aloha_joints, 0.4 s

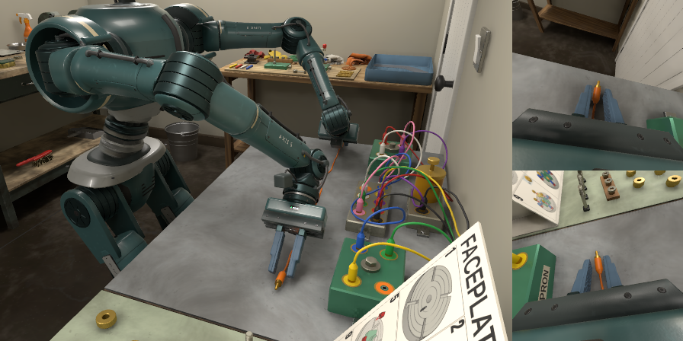R joints 94 16 -132 79 78 -96 -26, 499 -276 23, 1 -78 -62, -100 -1 0, 22. L joints 92 31 -129 85 67 -97 -29, 487 365 23, -1 79 -61, 100 2 0, 22. Torso joints 408. Base. Camera 657 -809 484, -33 84 -44, 93 36 0
[1.610, 0.536, -2.256, 1.479, 1.174, -1.694, -0.510, 0.20, 1.634, 0.276, -2.308, 1.379, 1.361, -1.680, -0.449, 0.20, 0.408, 0.000, 0.000, 0.000]

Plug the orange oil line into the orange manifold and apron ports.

[1.587, 0.524, -2.259, 1.452, 1.167, -1.676, -0.508, 0.20, 1.602, 0.275, -2.295, 1.355, 1.337, -1.678, -0.452, 0.20, 0.407, 0.000, 0.000, 0.000]
